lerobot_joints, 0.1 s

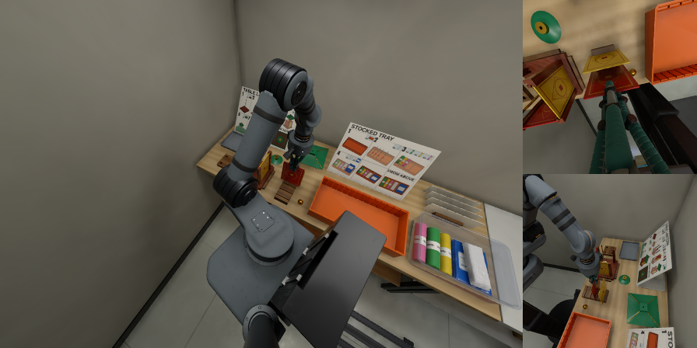R joints 10 82 31 114 -11 42 -55, 203 -361 197, 0 3 -100, -74 -67 -2, 8. Torso joints 859. Camera -13 116 881, 37 -42 -83, -75 -67 0
{"j1.pos": 10.2, "j2.pos": 81.6, "j3.pos": 31.3, "j4.pos": 113.9, "j5.pos": -11.2, "j6.pos": 42.2, "j7.pos": -54.8, "grip.pos": 6, "t1.pos": 859.2}

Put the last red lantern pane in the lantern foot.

{"j1.pos": 13.0, "j2.pos": 78.5, "j3.pos": 23.1, "j4.pos": 111.9, "j5.pos": -14.7, "j6.pos": 54.4, "j7.pos": -58.0, "grip.pos": 0, "t1.pos": 859.1}
